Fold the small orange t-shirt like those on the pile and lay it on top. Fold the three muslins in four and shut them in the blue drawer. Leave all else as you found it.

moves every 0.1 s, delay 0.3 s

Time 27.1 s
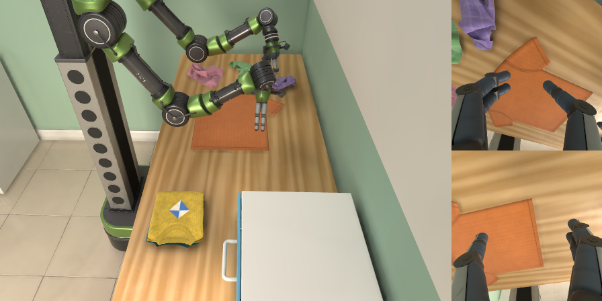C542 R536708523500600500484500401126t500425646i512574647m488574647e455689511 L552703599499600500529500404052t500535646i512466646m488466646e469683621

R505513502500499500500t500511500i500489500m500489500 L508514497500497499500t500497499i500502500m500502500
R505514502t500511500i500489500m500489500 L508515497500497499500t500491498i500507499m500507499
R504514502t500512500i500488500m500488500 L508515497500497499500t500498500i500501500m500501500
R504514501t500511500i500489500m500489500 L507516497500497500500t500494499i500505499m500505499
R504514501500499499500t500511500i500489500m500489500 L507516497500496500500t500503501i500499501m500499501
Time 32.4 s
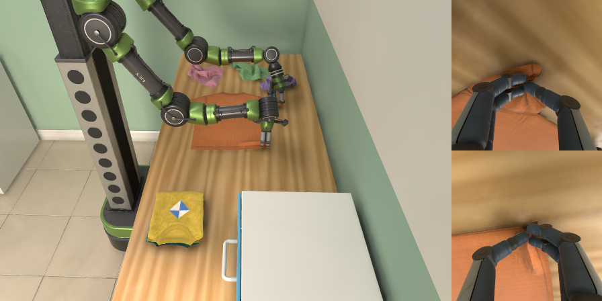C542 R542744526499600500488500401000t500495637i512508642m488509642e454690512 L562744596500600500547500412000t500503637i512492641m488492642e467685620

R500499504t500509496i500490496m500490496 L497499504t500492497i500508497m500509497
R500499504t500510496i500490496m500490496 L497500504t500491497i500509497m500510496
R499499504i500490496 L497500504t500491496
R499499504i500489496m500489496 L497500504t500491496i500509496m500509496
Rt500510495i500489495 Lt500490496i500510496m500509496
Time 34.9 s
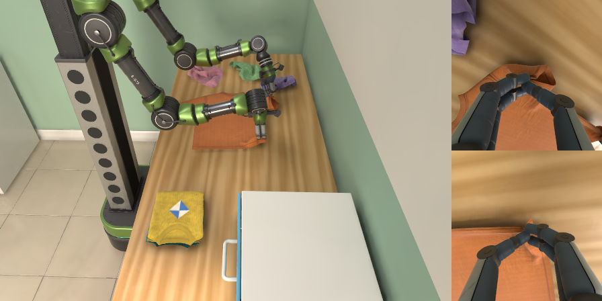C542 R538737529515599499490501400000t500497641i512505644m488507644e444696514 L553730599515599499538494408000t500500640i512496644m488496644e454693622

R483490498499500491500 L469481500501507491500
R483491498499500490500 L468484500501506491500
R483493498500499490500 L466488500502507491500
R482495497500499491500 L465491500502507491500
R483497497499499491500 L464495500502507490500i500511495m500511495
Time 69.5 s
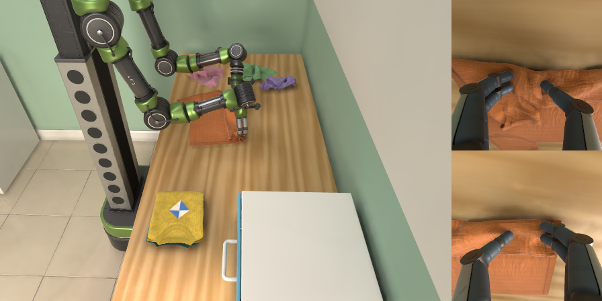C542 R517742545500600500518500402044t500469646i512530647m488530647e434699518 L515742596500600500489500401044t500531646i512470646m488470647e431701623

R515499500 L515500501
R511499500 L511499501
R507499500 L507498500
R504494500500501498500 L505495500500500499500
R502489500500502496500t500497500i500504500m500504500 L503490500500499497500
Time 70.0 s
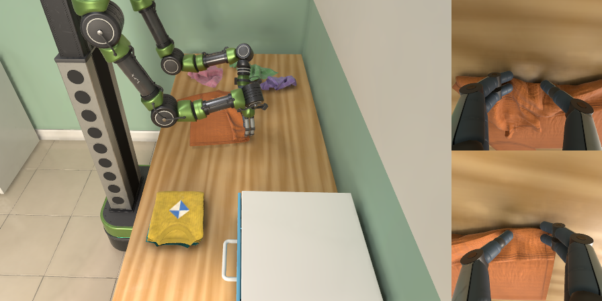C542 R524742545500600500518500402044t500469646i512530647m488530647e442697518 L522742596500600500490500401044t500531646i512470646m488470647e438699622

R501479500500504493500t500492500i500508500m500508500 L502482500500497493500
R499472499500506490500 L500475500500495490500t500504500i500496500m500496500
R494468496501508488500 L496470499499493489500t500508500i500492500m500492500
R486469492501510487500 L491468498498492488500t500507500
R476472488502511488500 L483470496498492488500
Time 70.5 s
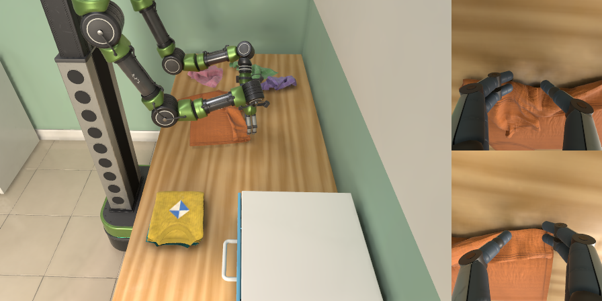C542 R526738545505600500515499401053t500464646i512534647m488534647e442696518 L525738596505600500491500400044t500532646i512470646m488470647e439699622

R468476485502510489500 L476471495498492489500
R463481484502509490500 L471475494498493490500
R462486483501508492500 L470478495498493491500
R469491486501507494500 L474484496499495493500
R477494490501505496500 L480489497499496495500
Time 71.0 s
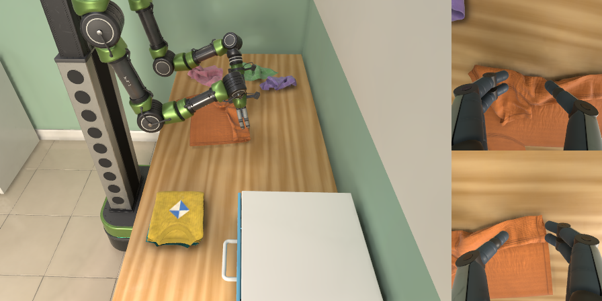C542 R519726541522598500501500400059t500461646i512538647m488537647e428701517 L519726595521598499502498400059t500539646i512462646m488462646e428702623

hold
R494499498500501499500 L495498499
hold
hold
hold
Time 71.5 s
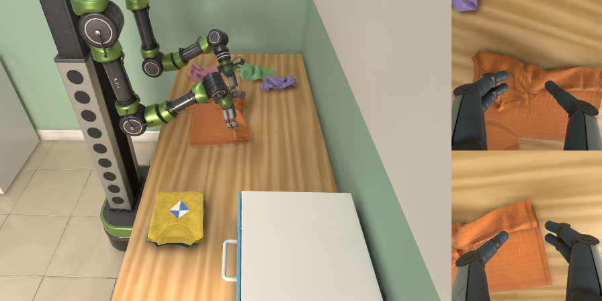C542 R509723536529596499493501400059t500461646i512538647m488538647e412704515 L511720594529596499508496400059t500539646i512462646m488462646e416704624

R499499500
R499494500e501495500 L499494500e500495500
R499486500e501487500 L499486500e500487500
R499477500e501479500 L499477500e501479500
R499470500e502474500 L499470500e502475500
R499468500e503473500 L499468500e503473500
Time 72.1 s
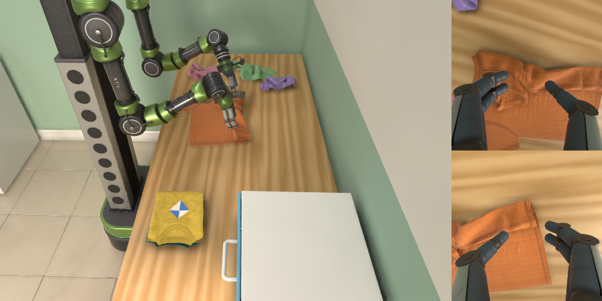C542 R509722536529596499493501400059t500461646i512538647m488538647e412703515 L511720594529596499509496400059t500539646i512462646m488462646e415703624

R499470500e502473500 L499469500e502473500
R499472500e501473500 L499472500e501473500
R499477500e499473500 L499477500e498473500
R499485500e498479500 L499485500e497479500
R499493500
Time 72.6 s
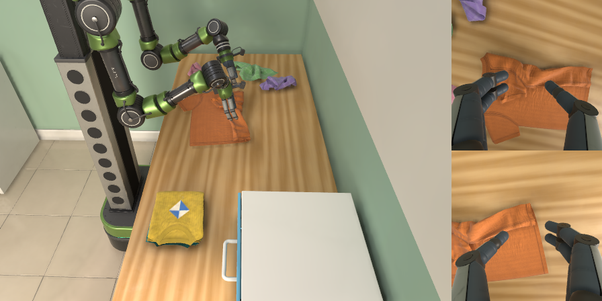C542 R509710536529596499493501400059t500461646i512538647m488538647e412694515 L511708594529596499509496400059t500539646i512462646m488462646e416694624

hold
hold
hold
R496499500t500505500i500495500m500495500 L495499501500498500500t500495500i500505500m500507500
R490501499500499501500 L489500503499496501500m500510500
R481503499500499502500t500505500i500495500m500495500 L477503505499492502500t500495500i500505500m500505500
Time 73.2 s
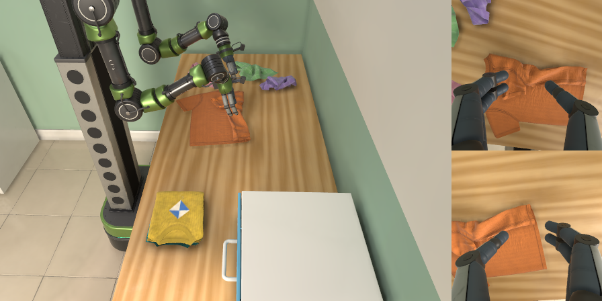C542 R509706536529596499493501400059t500461646i512538647m488538647e412686515 L511703594529596499509496400059t500539646i512462646m488462646e415686624

R473506498500499504500t500505500i500495500m500495500 L467505508498488504500t500495500i500505500m500505500
R465510498499498505500t500506500i500495500m500495500 L456509509497483505500t500495500i500505500
R460514498499498506500t500507499i500495499m500495499 L450513511496480506500t500499500i500501500m500501500
R458516498499498506500t500503500i500497500m500497500 L447517511496479506500t500495499i500504499m500505499
R458518497500498507500m500499500 L447519511496479506500t500498500i500502500m500501500
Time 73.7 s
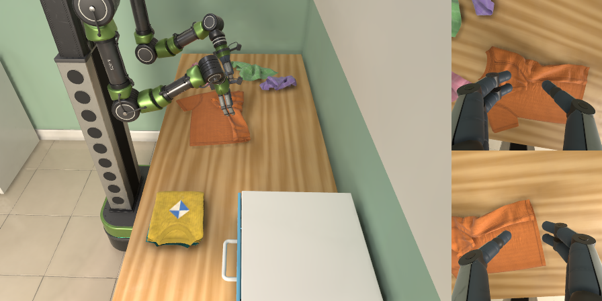C542 R504707536527596499494501400049t500466646i512532647m488532647e408686515 L505704595527596500516495401048t500533646i512467647m488469647e409686625

R458521497500498507500t500499500 L448521511496479506500t500495499i500503499m500503499
R459523497500497507500 L448523510496478507500t500500501i500501500m500499500
R460525498500497507500 L449525510496478507500t500501500
R462526498499497508500 L449527509496478506500i500500501
R463528498499498508500 L449528509497480506500
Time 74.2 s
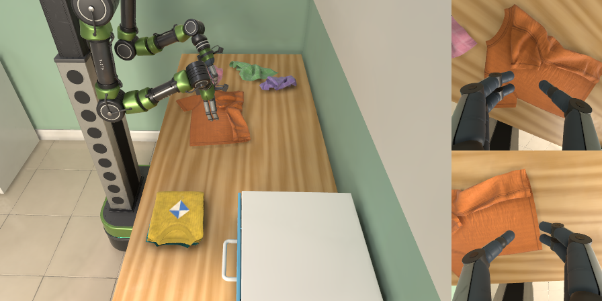C542 R487714535519598499497500400040t500471646i512528647m488528647e394686514 L484711600518598501545492411039t500528645i512472646m488473646e384683629

R464529498500498508500 L448530508498481507500
R467532498500498508500 L450533508499482507500
R472534498500498508500 L454537507500482507500
R481536498500498506500 L466540505500485506500
R490535499 L480541503500489504500
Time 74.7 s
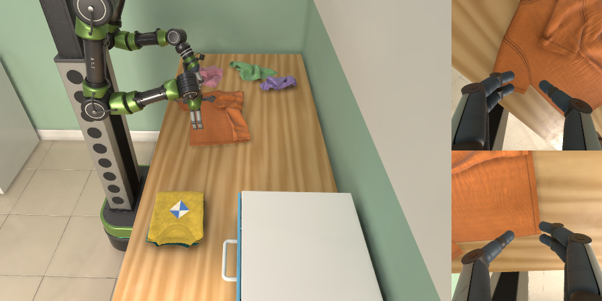C542 R471725534508600499501499400040t500471645i512528647m488528647e382683514 L463722604508600500570494429040t500529645i512472647m488472646e362672637

R497528499 L491534502
R500519500 L497525501
R500510500 L500513500500499500500
hold
L500502500
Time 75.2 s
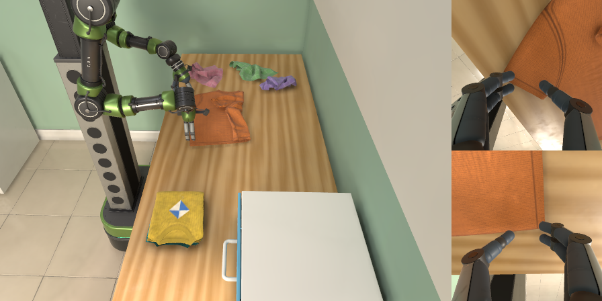C542 R463739534501600500503500400040t500471645i512528647m488528647e377682514 L449738606500600500583500444040t500529645i512472647m488472646e356666646

hold
hold
hold
R500500499
hold
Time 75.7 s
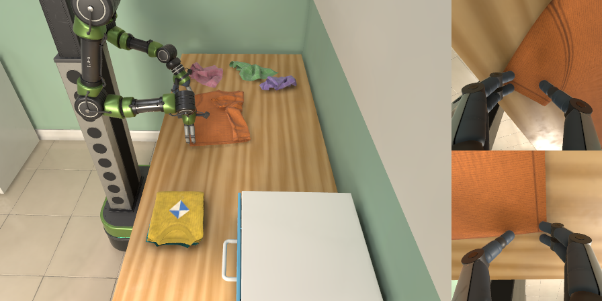C542 R463742534501600500503500400040t500471645i512528647m488528647e377682514 L449742606500600500584500445040t500529645i512472647m488472646e356666646

L500499499
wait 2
L501500500
hold
L500500500
hold
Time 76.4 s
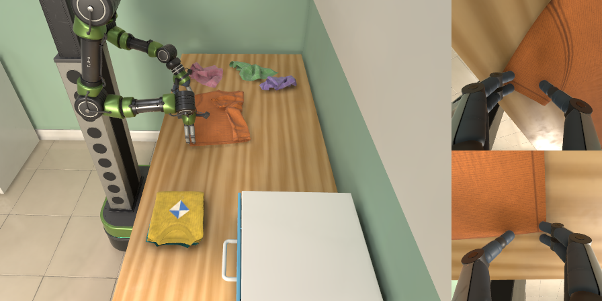C542 R463742534501600500503500400040t500471645i512528647m488528647e377682514 L449742606500600500584500445040t500529645i512472647m488472646e356666646

R500501500 L500501500
R500504500 L500503500
R500506500 L500506500
R500507500 L500507500
R500506500 L500506500
hold
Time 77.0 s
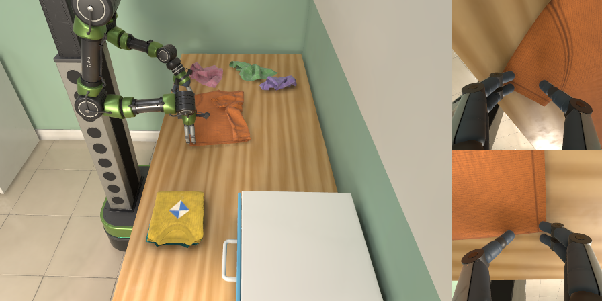C542 R463742534501600500503500400040t500471645i512528647m488528647e377682514 L449742606500600500584500445040t500529645i512472647m488472646e356667646

R500501501t500503499i500497499m500498499 Lt500498499i500503499m500501500
R500501502t500507498i500494498m500494498 L501502499t500492498i500507498m500506499
R500501503t500514496i500489497m500489497 L502502498t500485496i500512497m500511498
R500501503t500520493i500484496m500484496 L503501498t500478492i500517495m500517495
R500500503t500519493i500484496m500484496 L503501498t500481493i500515496m500516496
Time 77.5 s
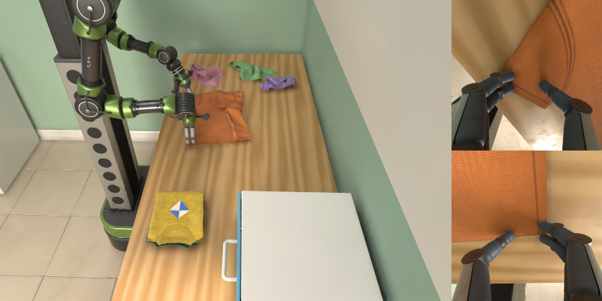C542 R463744534501600500503500400039t500471645i512528647m488528647e378682514 L449744606501600500584500445039t500529645i512473646m488472646e357667646

R500500503t500514495i500487497m500487497 L503500498t500487496i500512497m500512497
R499499503t500509498i500490498m500491498 Lt500493499i500508499m500508499
R499500503t500503501i500495500m500496500 L502499498t500498501i500504500m500504500
R499500503t500501502m500498501 L503500498t500498501i500504500
R500500503t500500502i500497500m500499501 L503500498t500499501i500504500m500502500
